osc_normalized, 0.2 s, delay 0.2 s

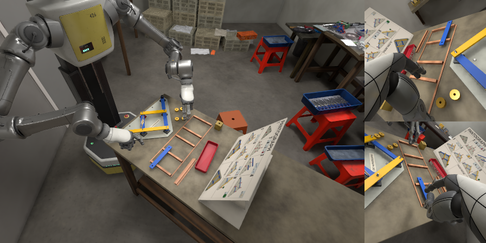R 572 -252 108, 0 0 -100, 71 70 0, 0, tips 26 83 106, 30 118 131, 6 43 70, -11 41 64. L 626 120 81, 0 0 -100, -70 71 0, 104, tips 9 10 133, 26 -112 135, 7 -113 135, -11 -43 71. Base. Camera 1032 -496 822, -37 55 -75, 81 58 3

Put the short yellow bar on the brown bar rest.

[0.000, 0.000, 0.000, 0.000, 0.000, 0.000, -0.33, -0.017, -0.099, -0.018, -0.016, -0.004, -0.002, -0.003, 0.012, 0.016, 0.000, 0.011, 0.013, 0.000, 0.000, 0.000, 0.000, 0.000, 0.000, -1.00, 0.000, 0.000, 0.000, 0.000, 0.000, 0.000, 0.000, 0.000, 0.000, 0.000, 0.000, 0.000, 0.000, 0.000, 0.000]
